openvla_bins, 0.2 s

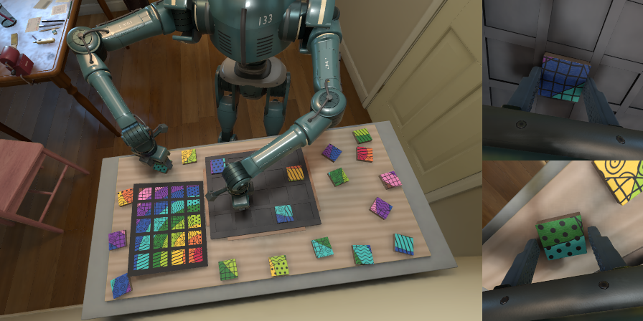R -301 10 869, 4 40 91, 95 28 -16, 63. L -1 131 792, 6 43 90, -13 -89 43, 53. Base. Camera 820, -4 -41 -91

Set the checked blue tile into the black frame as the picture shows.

129 129 130 128 128 128 147 128 130 131 128 128 128 112 128 128 128
